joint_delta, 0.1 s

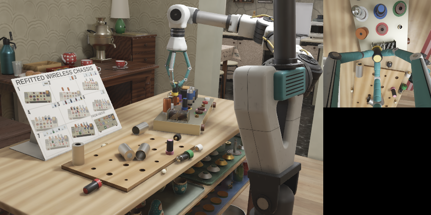R joints 121 50 -105 74 -77 97 33, 627 -312 197, 0 0 -100, -99 17 0, 17, tips 0 -15 198, 13 8 198, -13 8 198. Torso joints 248. Base. Camera -380 898 548, 64 -72 -28, -74 -67 3

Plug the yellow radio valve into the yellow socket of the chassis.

R487508492382476505374509t500525490i466479482m534481482 B500500500
